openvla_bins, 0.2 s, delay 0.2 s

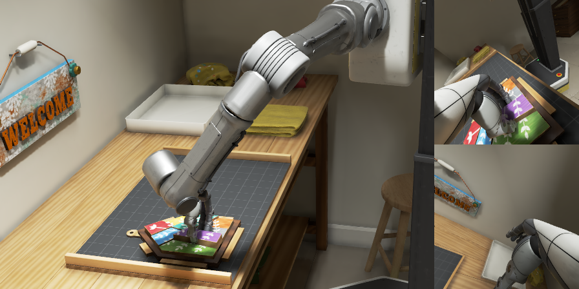R -52 -441 2009, 7 92 40, -88 -14 46, 104, tips 9 -10 133, 25 112 135, 7 113 135, -11 113 131. L -41 206 1638, 6 92 39, -40 38 -83, 33, tips 14 -24 134, 25 -73 135, 7 -74 136, -11 -47 60. Camera 890, -6 -92 -40

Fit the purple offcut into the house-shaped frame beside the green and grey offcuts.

128 128 128 128 128 128 255 128 128 128 128 128 128 128 128 128 128 128 128 128 128 128 128 128 128 85 128 133 129 128 124 128 128 126 128 128 128 128
